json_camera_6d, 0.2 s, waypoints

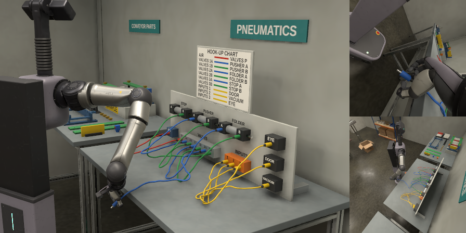R -217 334 1536, 24 90 35, -49 -20 85, 18, tips 13 18 90, 14 60 91, 5 37 62, -9 34 55. Base. Camera 1488, 1 -97 -23
{"arm": {"position": [-0.217, 0.334, 1.536], "rotation": [-0.836, 0.378, -0.398, -0.494, -0.201, 0.846], "gripper": 0.018, "thumb": [0.013, 0.018, 0.090], "index": [0.014, 0.060, 0.091], "middle": [0.005, 0.037, 0.062], "ring": [-0.009, 0.034, 0.055]}, "base": [0.000, 0.000, 0.000]}

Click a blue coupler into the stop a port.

{"arm": {"position": [-0.217, 0.335, 1.535], "rotation": [-0.835, 0.382, -0.397, -0.494, -0.200, 0.846], "gripper": 0.016, "thumb": [0.014, 0.021, 0.090], "index": [0.014, 0.058, 0.091], "middle": [0.005, 0.037, 0.062], "ring": [-0.009, 0.034, 0.056]}, "base": [0.000, 0.000, 0.000]}
